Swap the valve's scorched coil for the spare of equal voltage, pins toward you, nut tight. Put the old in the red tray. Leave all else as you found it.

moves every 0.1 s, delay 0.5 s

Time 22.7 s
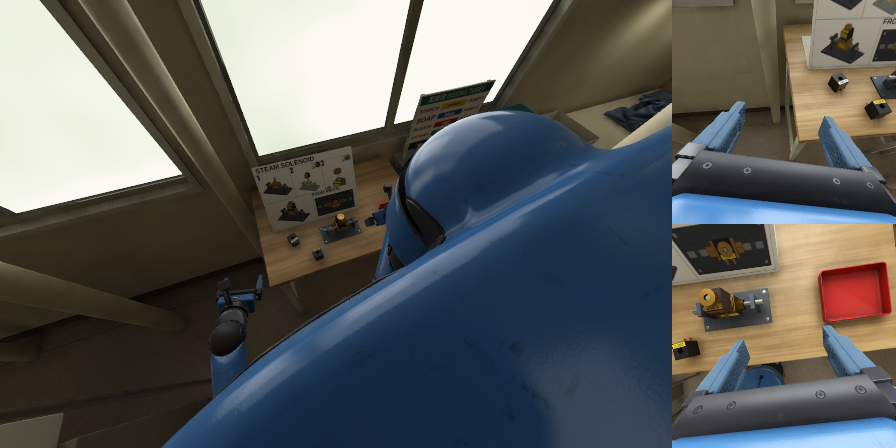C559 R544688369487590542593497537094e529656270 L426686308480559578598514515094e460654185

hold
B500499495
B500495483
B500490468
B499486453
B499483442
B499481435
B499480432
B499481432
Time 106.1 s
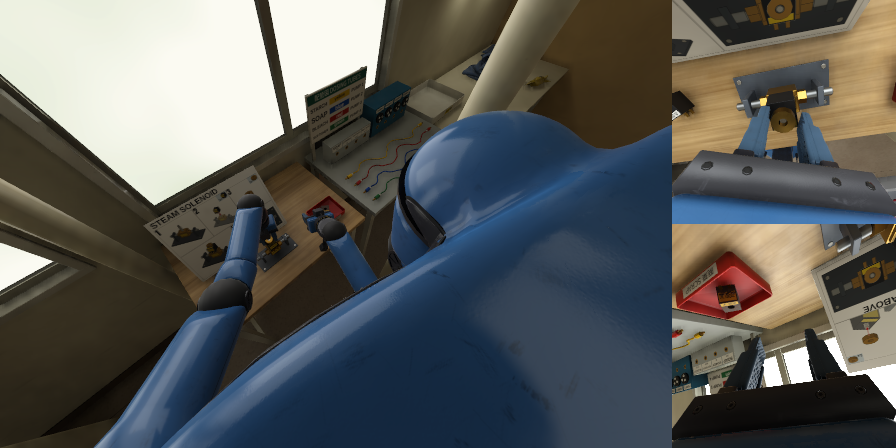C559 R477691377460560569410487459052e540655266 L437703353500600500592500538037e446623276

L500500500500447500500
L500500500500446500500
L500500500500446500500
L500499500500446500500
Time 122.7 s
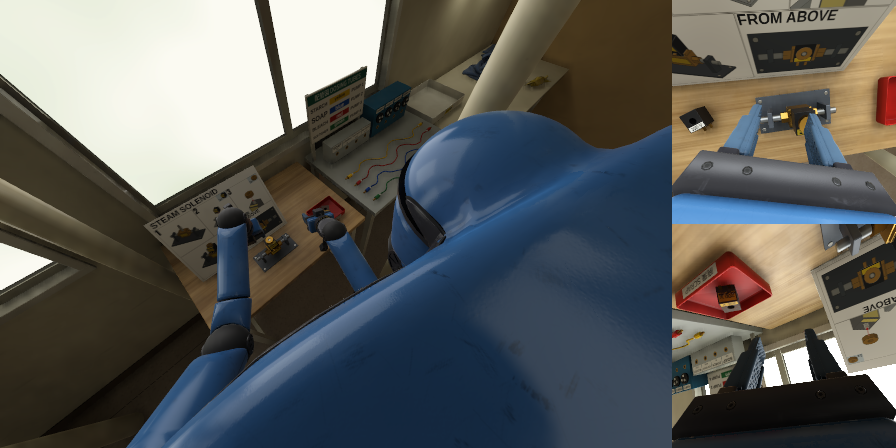C559 R477691377460560569410487459052e540655266 L423692350491595531589494545056e444642254

L477496494516496505500
L485497496511497503500
L493499498505498502500
hold
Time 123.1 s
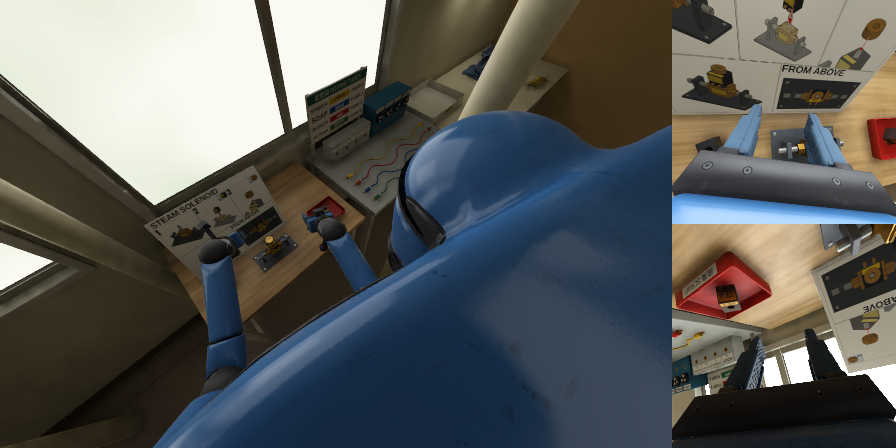C559 R477691377460560569410487459052e540655266 L407688347477576561585484551056e445651235

L500500500
hold
hold
hold
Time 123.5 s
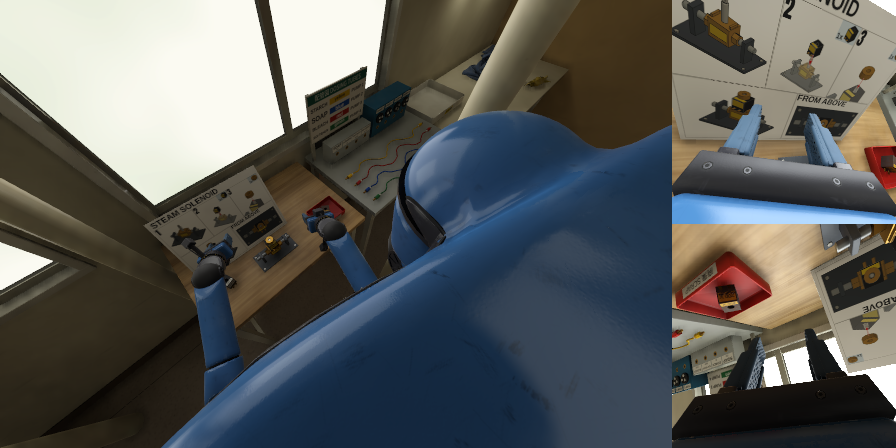C559 R477691377460560569410487459052e540655266 L397686344469557576583477551056e446654226

hold
L500501500
hold
hold
hold
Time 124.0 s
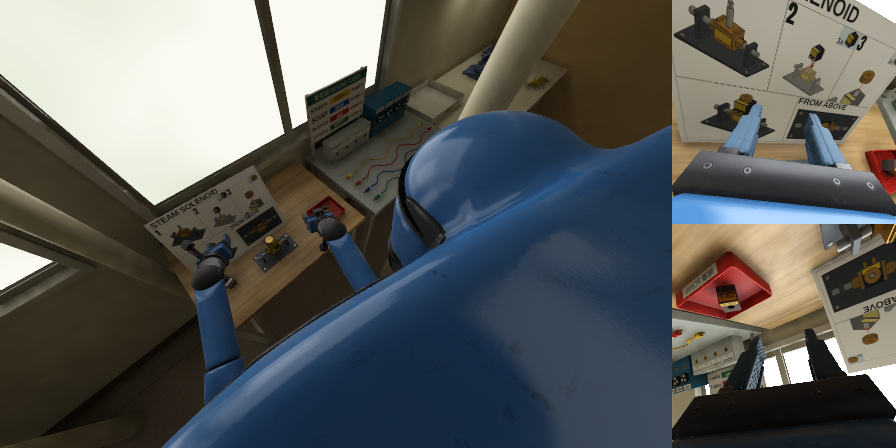C559 R477691377460560569410487459052e540655266 L396686344467555577583478551056e446654225

hold
hold
hold
hold
hold
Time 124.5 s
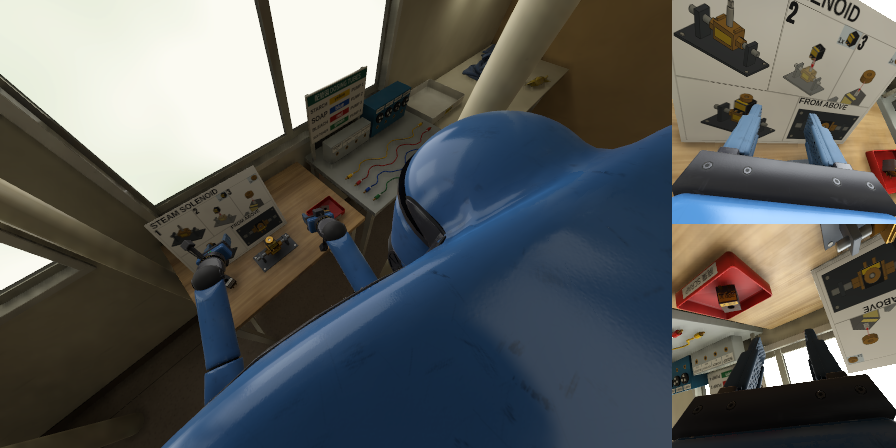C559 R477691376460560569410487459052e540655266 L396687344467555577583478551056e446654225

hold
hold
hold
hold
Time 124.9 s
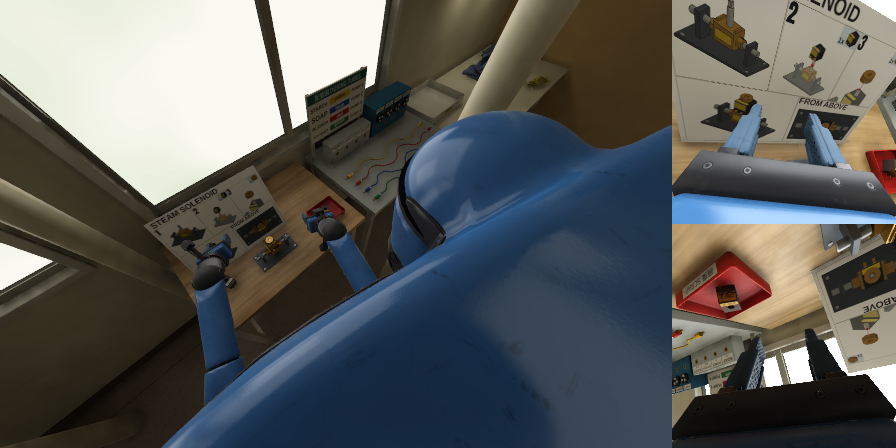C559 R477691377460560569410487459052e540655266 L396687344467555577583478551056e446654225

hold
hold
hold
hold
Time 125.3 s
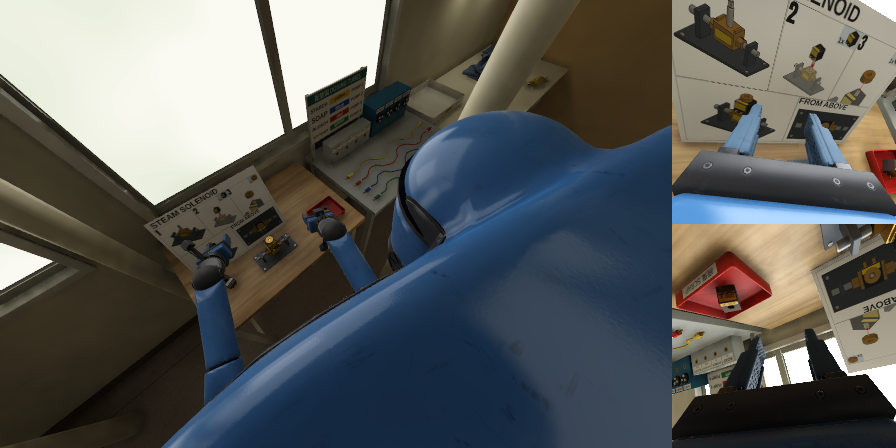C559 R477691377460560569410487459052e540655266 L396687344467556577583478551056e446654225

done
